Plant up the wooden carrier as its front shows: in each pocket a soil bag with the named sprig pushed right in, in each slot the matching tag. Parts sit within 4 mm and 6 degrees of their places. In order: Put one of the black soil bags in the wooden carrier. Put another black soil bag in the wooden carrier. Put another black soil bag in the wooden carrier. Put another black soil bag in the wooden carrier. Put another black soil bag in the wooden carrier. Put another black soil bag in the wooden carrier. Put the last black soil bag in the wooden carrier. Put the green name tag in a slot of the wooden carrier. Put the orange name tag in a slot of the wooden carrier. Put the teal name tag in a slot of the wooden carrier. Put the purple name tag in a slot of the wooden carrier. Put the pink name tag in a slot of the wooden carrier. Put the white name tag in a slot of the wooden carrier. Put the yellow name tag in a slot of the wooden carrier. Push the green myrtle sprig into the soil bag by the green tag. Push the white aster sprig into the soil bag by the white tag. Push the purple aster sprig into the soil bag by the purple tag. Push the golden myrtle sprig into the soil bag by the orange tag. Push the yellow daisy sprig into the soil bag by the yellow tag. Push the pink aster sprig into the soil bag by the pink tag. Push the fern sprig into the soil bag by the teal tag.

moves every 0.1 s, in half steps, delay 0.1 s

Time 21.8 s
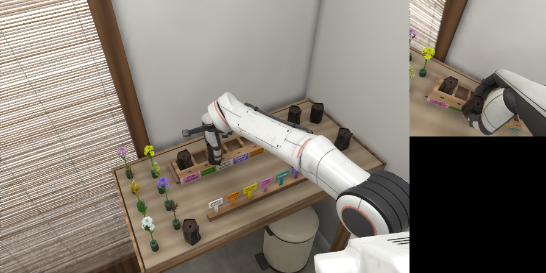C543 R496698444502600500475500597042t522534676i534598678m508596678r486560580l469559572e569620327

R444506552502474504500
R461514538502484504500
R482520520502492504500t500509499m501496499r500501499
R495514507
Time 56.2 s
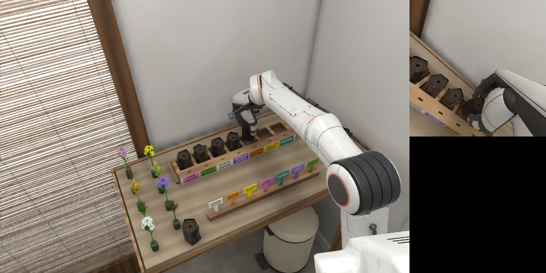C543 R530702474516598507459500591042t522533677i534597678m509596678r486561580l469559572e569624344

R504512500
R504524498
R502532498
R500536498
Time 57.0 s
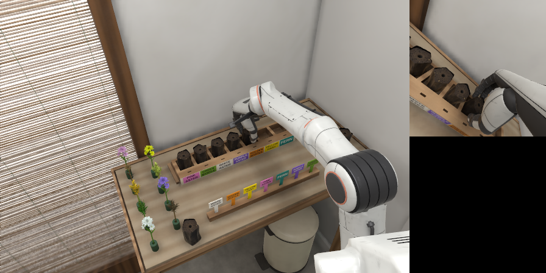C543 R530712475516598507459500591042t522533677i534597678m509595678r486561580l469559572e569625345

hold
R500502498t500509499i499496499m500497499
Rt500503500i500499500m500499500
Rt500499500i500501500m500501500
Ri500501500m500501500
Rt500498500i500502500m500502500
Rt501498500i500503500m500503500
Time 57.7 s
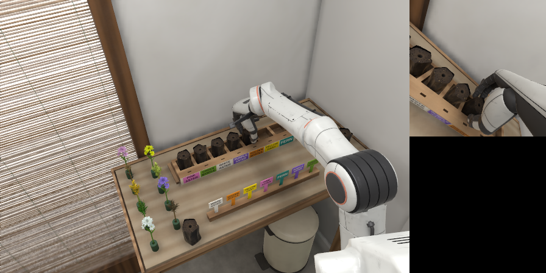C543 R530712474516598507459500591045t522532677i534598678m509597678r486561580l469559572e569625345

Rt501495500i500506500m500507500r500499502l500499502
Rt500497500r500500505l500500504
Rt499499500m500504500r500499506l501497507
Rr500499504l501499504
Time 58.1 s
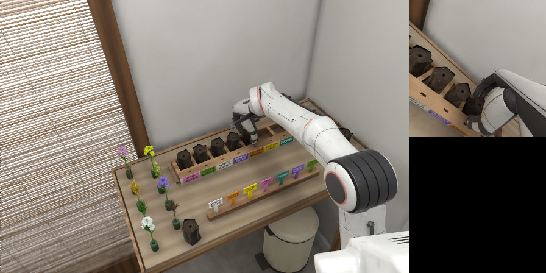C543 R530712474516598507459500591055t522528677i534604678m509603678r486560582l469559575e569625345

R502492498r500496506l501497505
R502472498r500497505l501498504
R504448500r500498505l501498504
R512426499r500500503l501500503
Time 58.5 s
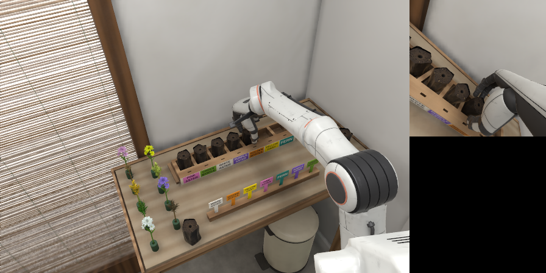C543 R530710474516598507459500591055t521528677i534605678m509604678r486557590l470555582e569625345

R527420495t500498500i500502500m500502500r500501502
R555436492t500495500i500505500m500505500l500501501
R584460489r500500501
R600482487
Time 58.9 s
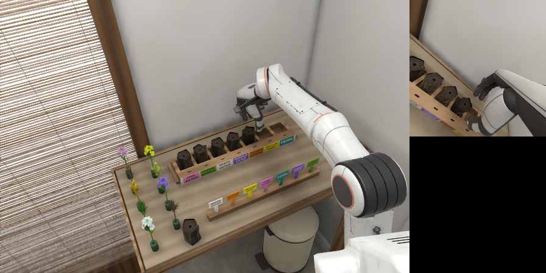C543 R536695474516598507459500591060t521526677i534607678m509607678r486557593l470555585e572623341

R604492488
R606498488
R604498488
R604500486
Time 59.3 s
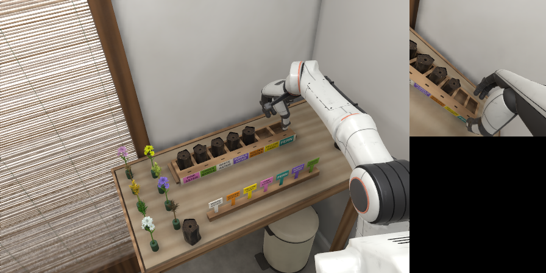C543 R558693471515599507459500591065t521523677i534610678m509609678r486557594l470556585e577621336

R604498488
R602500487
R604498488
R604498488
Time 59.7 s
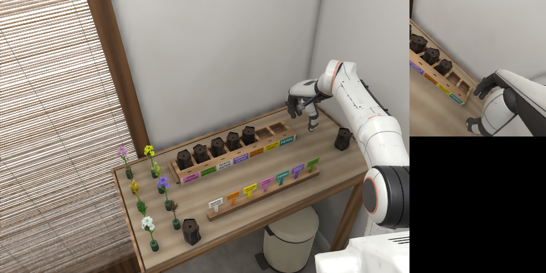C543 R581693469515599507459500591065t521523677i534610678m509609678r486557594l470556585e581621333

R602498487
R602500487
R598506487
R582524489
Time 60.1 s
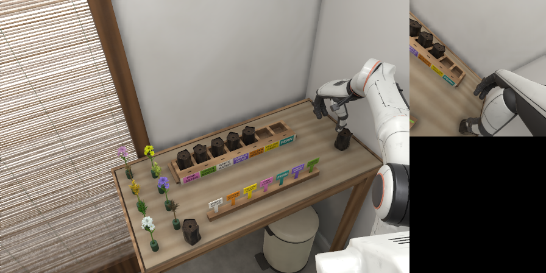C543 R603693466516599507459500591065t521523677i534610678m509609678r486557594l470556585e585621333

R557542492
R531546495
R510538497
R502520498
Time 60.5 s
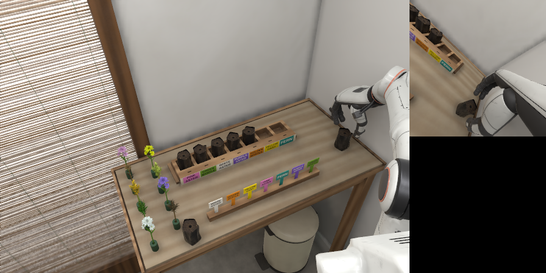C543 R616700464516599507459500591065t521523677i534610678m509609678r486557594l470556585e588622336

hold
hold
R498498498
hold
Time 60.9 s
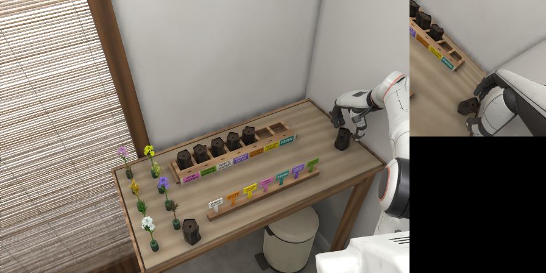C543 R617703464516598507459500591065t521523677i534610678m509609678r486557594l470556585e589622336

R499496506
R500492514
R500496516500498500500
R500502514
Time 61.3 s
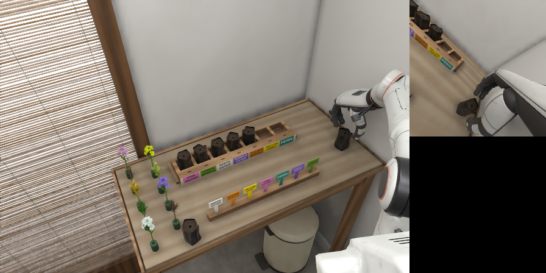C543 R617703466516598507459500591065t521523677i534610678m509609678r486557594l470556585e589622337

hold
R498500500502500500500
R498496498
hold
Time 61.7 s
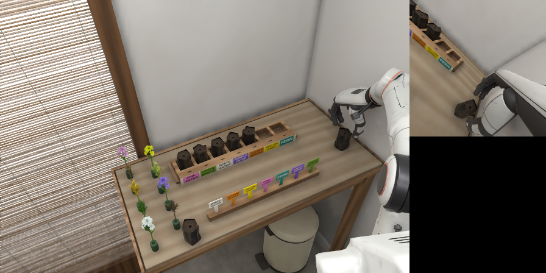C543 R617703468516598507459500591065t521523677i534610678m509609678r486557594l470556585e590623339

hold
hold
hold
R498498498
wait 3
R500514498
R500528498
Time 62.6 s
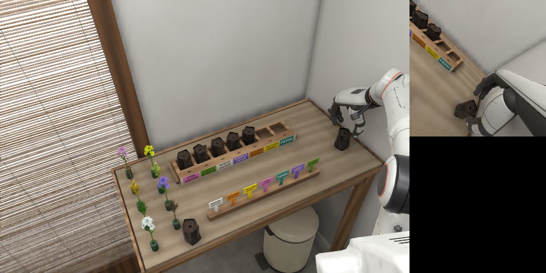C543 R617703468516598508459500591065t521523677i534610678m509609678r486557594l470556585e589623339

R500538498
R500536498t500503500i500496500m500497500
R498532498t500505499i500498499m500498499r500500499l500500499
R498522498t500503500i500498500m500498500r499500500l501500500
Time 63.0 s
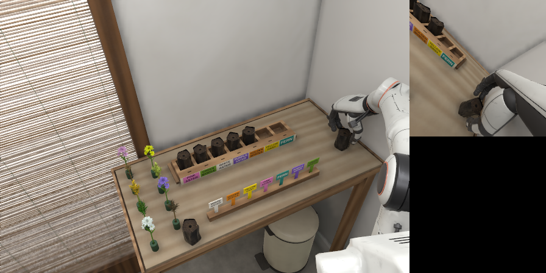C543 R617711468516598507459500591062t521525677i534607678m509608678r486557594l470556585e590623340

R498510498t500503500i500499500m500498500
R500502498t500499500m500499500
Rt500499500
Rt500502500i500497500m500497500
Rt500504500i500495500m500495500r501500500
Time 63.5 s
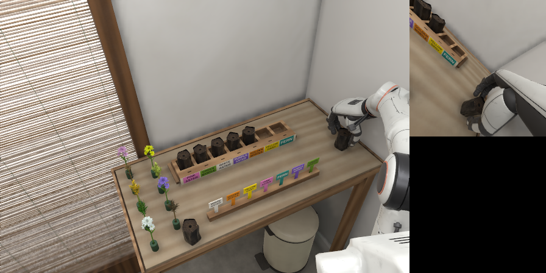C543 R617714468516598507459500591058t521527677i534606678m509606678r485557594l470556585e590624341

Rt500505500i500495500m500495500
Rt500504500i500495500m500495500
Rt500504500i500495500m500495500
Rt500504500i500495500m500495500
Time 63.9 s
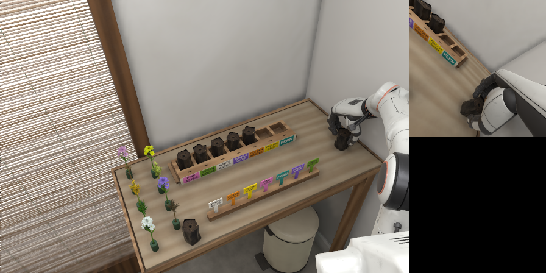C543 R617714468516598507459500591046t522532677i534599678m509599678r486557594l470556585e590624341

Rt500499500i500499500m500495500
Rt500502500i500499500m500499500
Rt500507499i499498499m500499499r499501497l500500498
Rt501512498i499496499m500498499r500500496l500500496
Rm500496498r500500496l501500496
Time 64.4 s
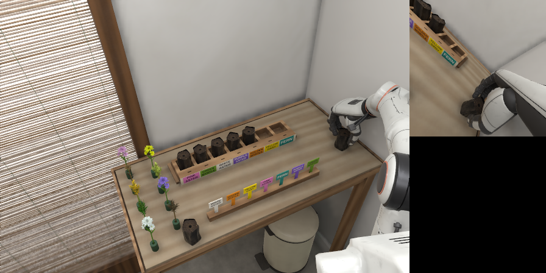C543 R617713468516598507459500591043t522533677i534597678m509597678r486557593l470556584e590624341

Ri499494499m500495498r500500496l501501496
Rt500510498r500500496l501501496
Rm500495499r500501496
Rr500501496l500501497
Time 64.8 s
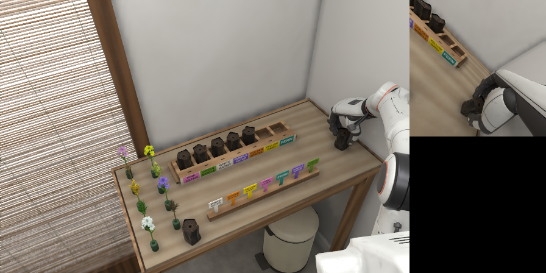C543 R617714468516598507459500591042t522534677i533597678m509597678r486557587l470557579e590624341

R498494498
R494476499i500494499r499501496l500501497
R486458500
R461454506t501510498r499501497l500501497
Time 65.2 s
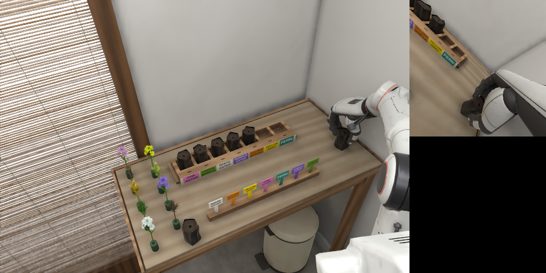C543 R616712468516598507459500591042t521534677i534597678m509597678r486558583l470558575e590623340

R432464510
R412474514r500502499l500501499
R406484513
R404488515r500502499
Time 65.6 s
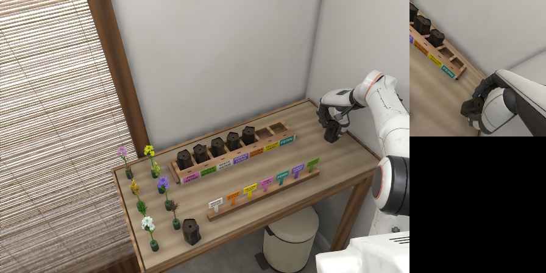C543 R603704470516598507459500591042t521534677i534597678m509597678r486559580l469559572e586622339

R402488515
R402488515
R404488515
R404488515
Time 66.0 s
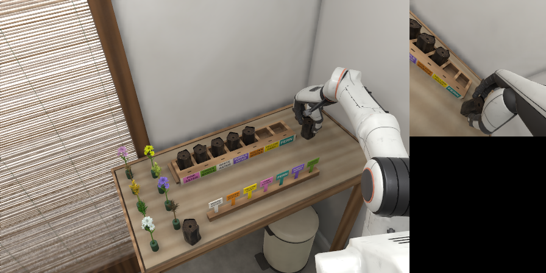C543 R582702474517598507459500591042t521534677i534597678m509597678r486561579l469559572e582622339

R404488513
R404488513
R406488513
R416492515
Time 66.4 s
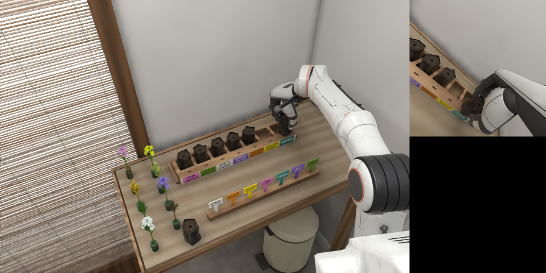C543 R561700478517598507459500591042t521534677i534597678m509597678r486561579l469559572e577623343

R430496512
R455508505
R474516501
hold
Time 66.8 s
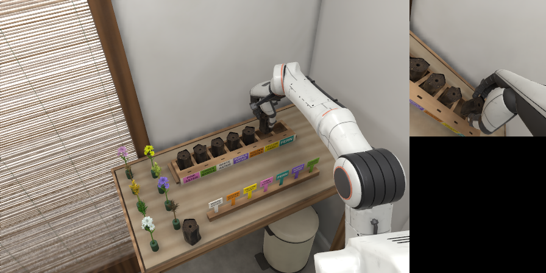C543 R546700481517598507459500591041t521534677i534597678m509597678r486561579l469560572e573625347

hold
R502498498
hold
hold
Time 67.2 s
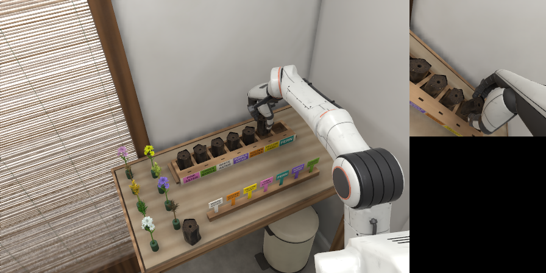C543 R544702481516598508459500591041t521534677i534597678m509597678r486561579l469559572e573625347

hold
R502498498
R504498498
hold
hold
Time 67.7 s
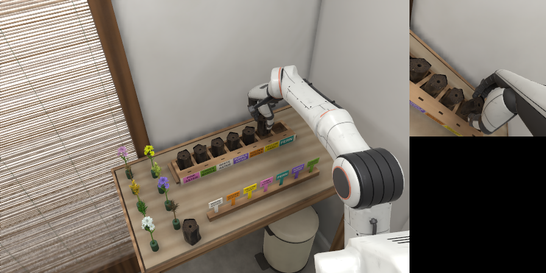C543 R545702481516598508458500591041t521534677i534597678m509597678r486561579l469560572e573625347

hold
R502502498
R502510498
R502522498
R500532498
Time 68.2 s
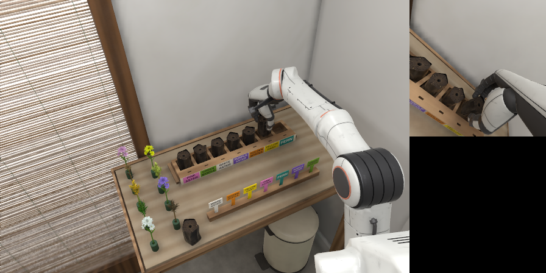C543 R545704481516598508458500591041t521534677i534597678m509597678r486561579l469560572e573625347

R500534496
R500528498
R502516498
R502510498
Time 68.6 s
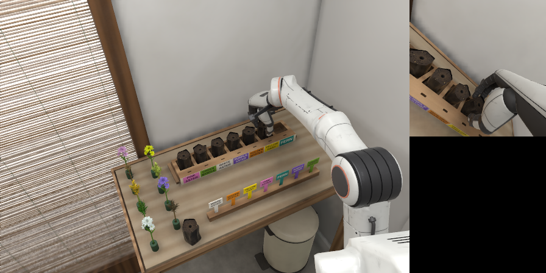C543 R545711481516598508458500591041t521534677i534597678m509597678r486561579l469560572e573626348

hold
hold
Rt502508499i499496499m500496499
Rt501503500i500499500m500499500
Rt500499500i500501500m500501500
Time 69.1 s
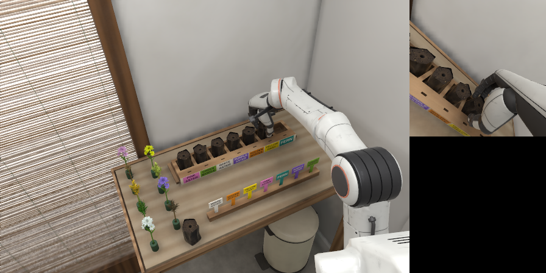C543 R545711481516598508458500591042t522533677i534597678m509596678r486561579l469560572e573626348

Ri500501500m500502500
Rt500499500i500502500m500502500
Rt500498500i500503500m500503500
R500498498t500494500i500507500m500507500r500499502l500499502
Rt500495500r500496505l500500504
Rt500499500i500503500m500503500r500498508l500499505
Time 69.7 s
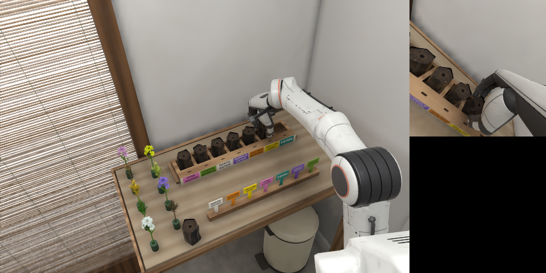C543 R545712481516598508458500591051t522529677i534602678m509601678r486560580l469559573e573626348

Rr500499506l501497508
R502494498r500500503
R502472498r500500503l501500503
R498448496r500500503l501500502
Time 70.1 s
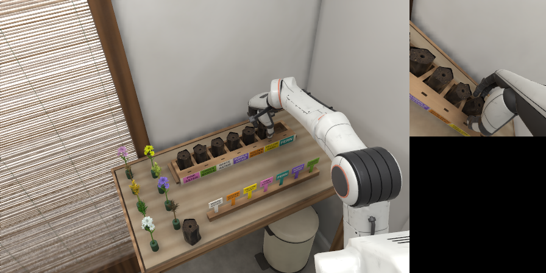C543 R545712481516598508458500591055t522528677i534605678m509605678r486558588l469556581e573626348

R487434476500502502500r500500503
R473438453500506502500t500498500i499502500m500502500r500500503l500499502
R458458431500508502500t500495500i499505500m500505500r500500503l500499501
R447484415498510502500
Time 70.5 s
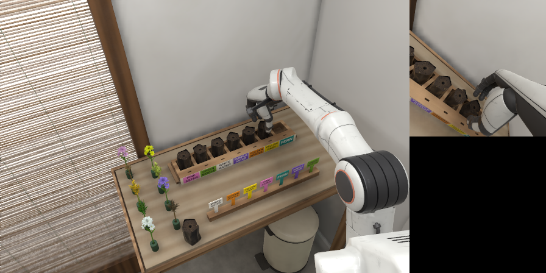C543 R542700476515599508460499592056t522528677i534605678m509605678r486557592l470556584e573624342

R444498409498512504500
R444498407498512504500
R444500405498514504500
R444500407498514504500
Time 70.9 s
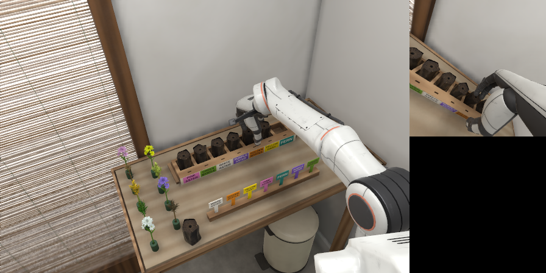C543 R530697458513599506468498595065t521524677i533610678m509610678r486557594l469555584e574620328

R442500407495514506500
R444500409495514506500
R444500409496516504500
R442500407496516504500
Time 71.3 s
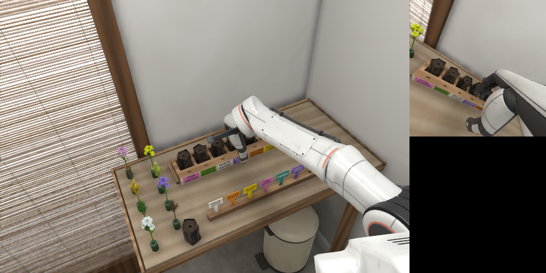C543 R517697438510599505479498598065t521524677i533610678m509610678r486557594l469555584e577618316

R444500407497514506500
R444500407497514506500
R444500407495516506500
R444502409496514504500
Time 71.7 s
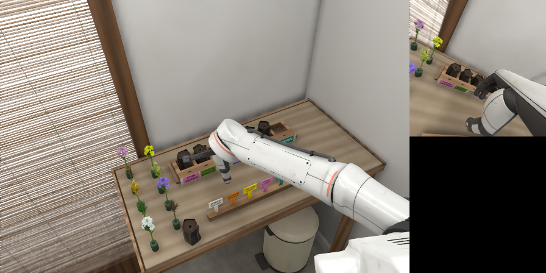C543 R504697418506600504491497600065t521524677i533610678m509610678r486557594l469555584e581618311

R442502409496514504500
R442500409495512506500
R442500407495512506500
R446502409496512504500
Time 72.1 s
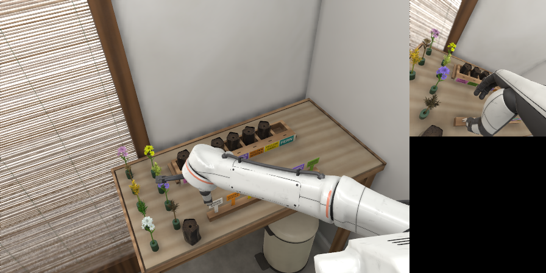C543 R492697398503600502502497600065t521524677i533610678m509610678r486557594l469555584e582618311

R451508420496510502500
R457516433496506502500
R471524454
R485530474496502502500
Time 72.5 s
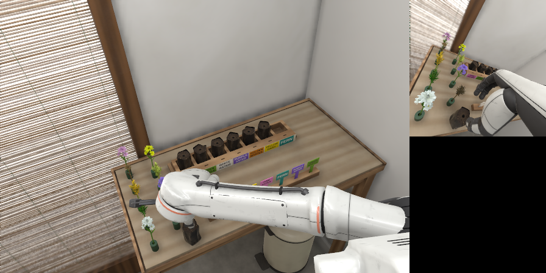C543 R480699381501600502510498600065t521524677i533610678m509610678r486557594l469555584e579618313

R495520489
hold
hold
hold
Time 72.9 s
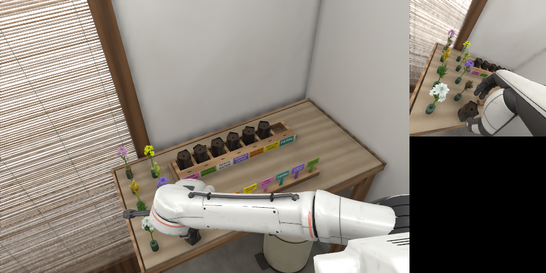C543 R478703378500600501511499599065t521524677i533610678m509610678r486557594l469555584e577618313

R502500500
hold
R502500502
R502500502
hold
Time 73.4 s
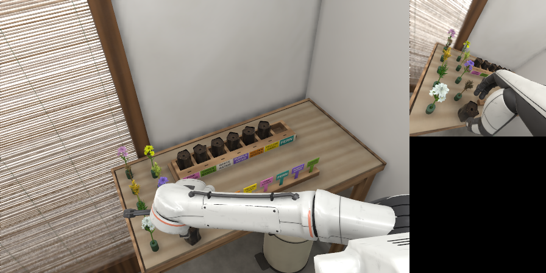C543 R478703378500600500510500599065t521524677i533610678m509610678r486557594l469555584e577618313

hold
R504514498
R506528497
R506536497
R504536498t500503500i500497500m500497500
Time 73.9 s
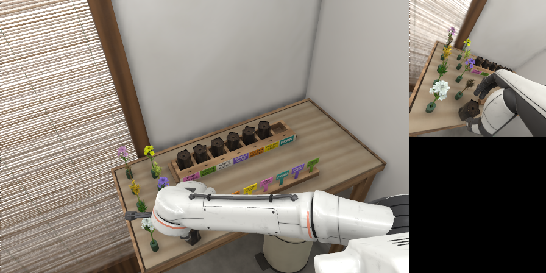C543 R478706377500600500510500599065t521524677i533610678m509610678r486557594l469555584e576618313

R504532498500498500500t500505500i500498500m500498500
R504522500t500509499i500497499m500496499r500500497l501501498
Rt500501500i500498500m500499500r500499500l501500500
R502502500t500498500r500500501
